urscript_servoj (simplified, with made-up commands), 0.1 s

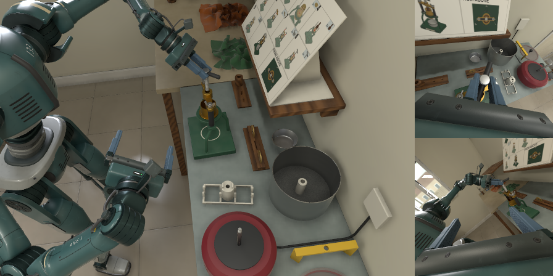R joints 40 37 -13 96 -58 85 -27, 454 -146 404, -8 98 -16, 90 0 -43, 110. L joints 96 60 -96 118 52 -55 -122, 551 201 327, 74 -19 -64, -25 -97 0, 21. Torso joints 479. Base. Camera 676 -550 965, -11 61 -79, 99 11 -6
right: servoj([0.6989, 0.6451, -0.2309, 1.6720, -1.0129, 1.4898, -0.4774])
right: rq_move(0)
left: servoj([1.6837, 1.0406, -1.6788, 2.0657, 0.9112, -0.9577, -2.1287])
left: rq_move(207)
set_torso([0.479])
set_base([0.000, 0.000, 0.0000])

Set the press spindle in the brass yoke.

left: servoj([1.6622, 1.0417, -1.6852, 2.0687, 0.8797, -0.9465, -2.1124])
left: rq_move(255)
set_base([0.000, 0.000, -0.0001])
